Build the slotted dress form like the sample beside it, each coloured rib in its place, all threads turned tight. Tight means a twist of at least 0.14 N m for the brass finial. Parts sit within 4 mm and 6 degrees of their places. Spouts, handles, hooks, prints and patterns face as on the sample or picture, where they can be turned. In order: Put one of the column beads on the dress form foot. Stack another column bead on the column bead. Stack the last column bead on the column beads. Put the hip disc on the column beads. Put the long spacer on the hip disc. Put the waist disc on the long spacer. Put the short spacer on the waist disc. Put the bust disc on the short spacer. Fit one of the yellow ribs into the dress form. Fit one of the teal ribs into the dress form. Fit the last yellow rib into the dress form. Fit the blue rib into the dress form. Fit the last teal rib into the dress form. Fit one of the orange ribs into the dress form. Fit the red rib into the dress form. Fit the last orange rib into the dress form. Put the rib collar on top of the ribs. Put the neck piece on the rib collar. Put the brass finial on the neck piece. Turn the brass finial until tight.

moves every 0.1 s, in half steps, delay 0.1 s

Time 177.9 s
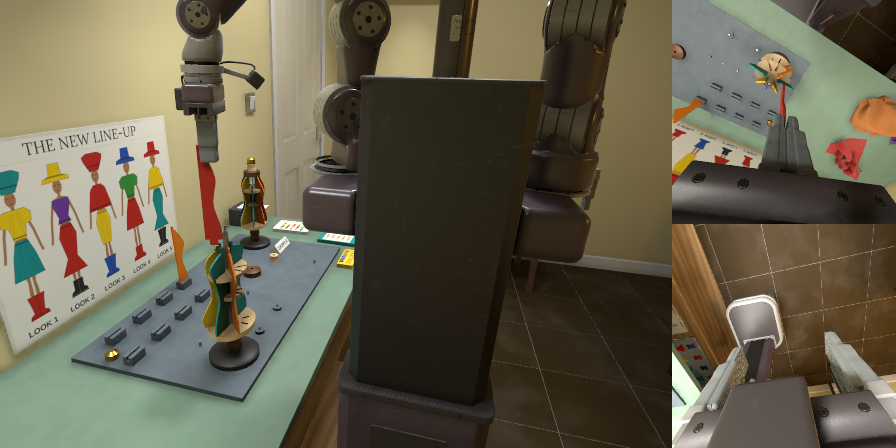C520 R633573473499600499596500473094e613456444 L446539430499600500502500400003e498442445

L549494516500524498500
L537508515500520498500
L523522515500518498500
L510534512500518500500
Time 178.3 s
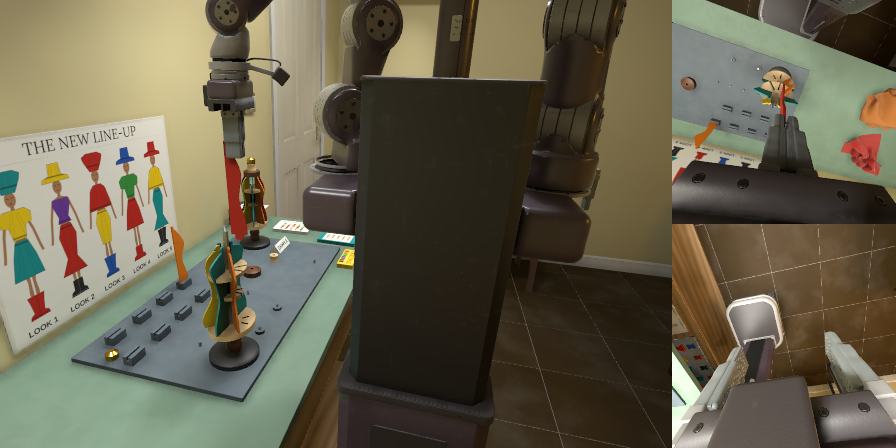C520 R633573473499600499596500473094e613456444 L456540434500600499485500401003e509441448

L500542508502518500500
L494544504502516500500
L492536502500510500500
L494526500
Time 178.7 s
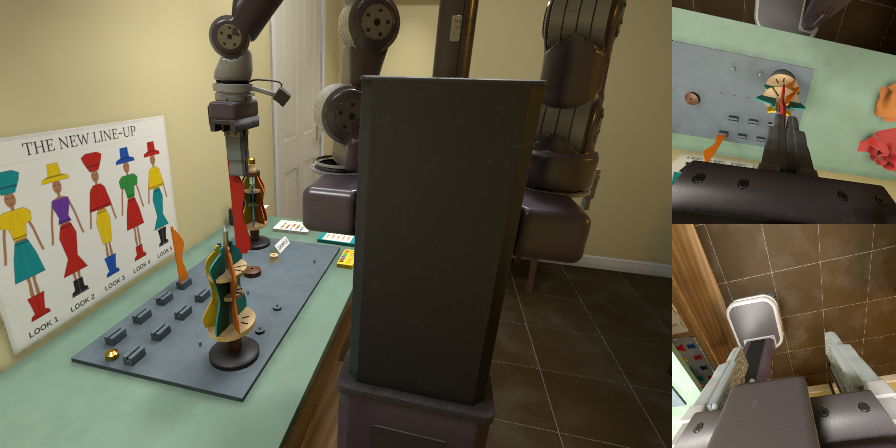C520 R633573473499600499596501473094e613456444 L456549435500600500473500404003e504442446

L498514500
L500504500
hold
hold
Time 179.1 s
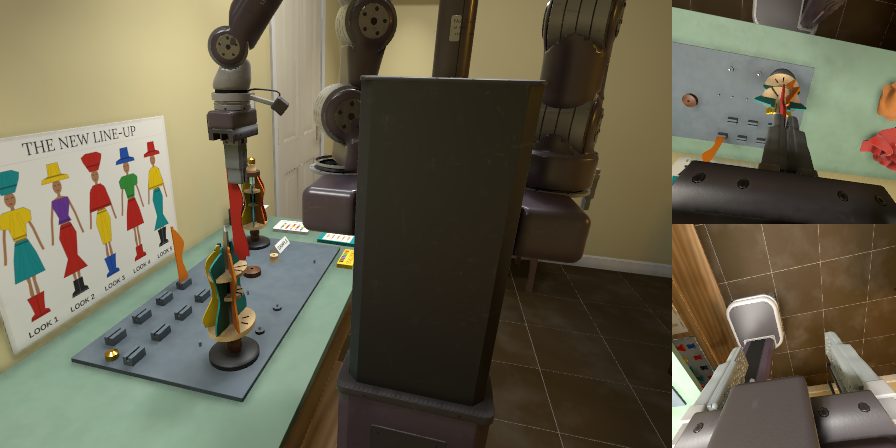C520 R633573473499600499596500473094e613456444 L455551435500600500472500404003e500443445

L500508500500502502500
L502516500500502504500
L502520500500502504500
L502520498500502504500
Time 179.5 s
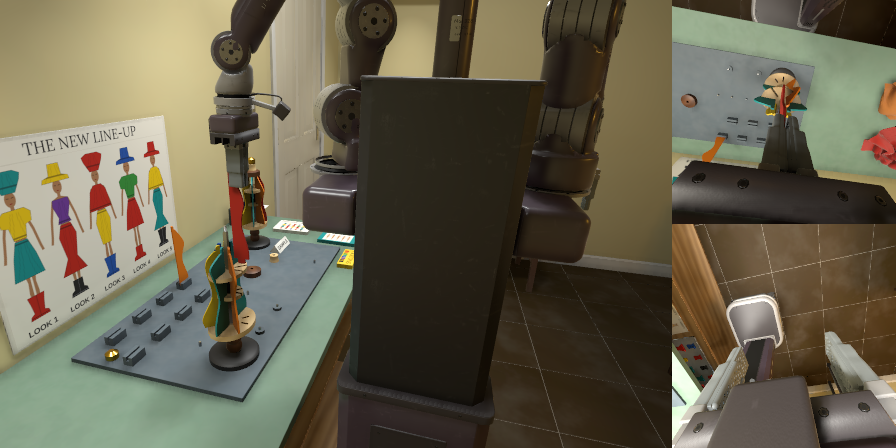C520 R633573473499600499596500473094e613456444 L455554435499600500471499404003e499443445

L502518500
L502516500
Re500500498 L500522500e472500495
L500530500
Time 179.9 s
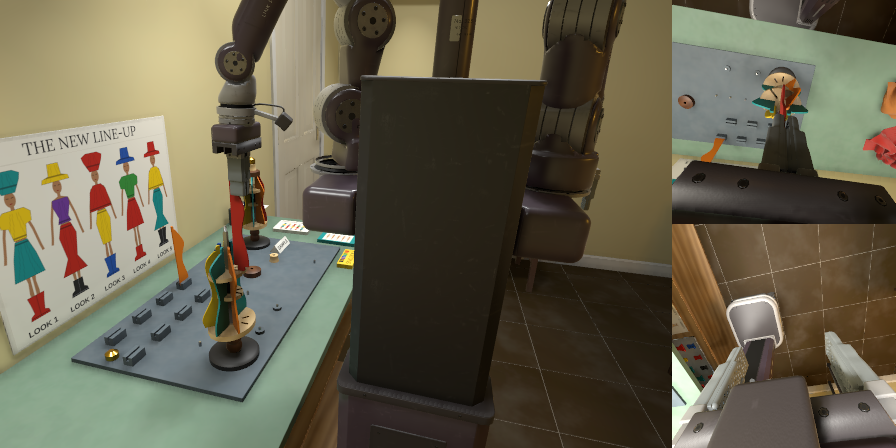C520 R633573473499600499596501473094e613456444 L456558435497600500471499404003e496444445

L500544500
L500554500
L500550500
L500544502498498502500
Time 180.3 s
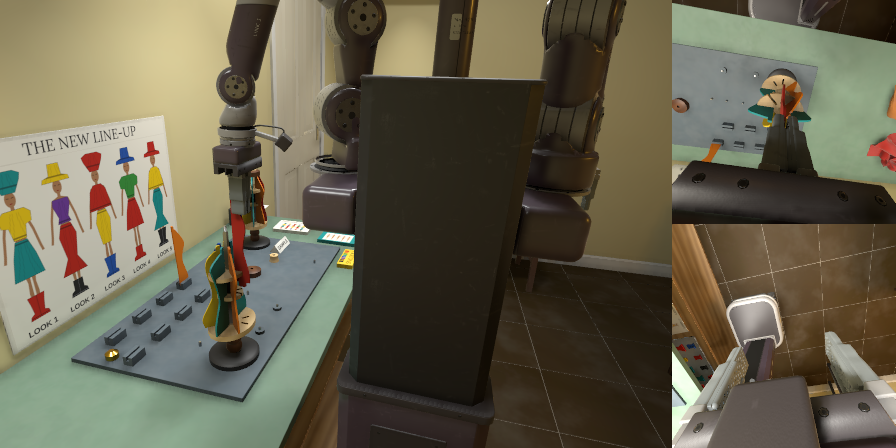C520 R633573473499600499596501473094e613456444 L456568435498600500471499404003e485447442

L500550502e454532492
Re500498504 L500560502e450546490
L500566500
L500562500500498500500e433548484
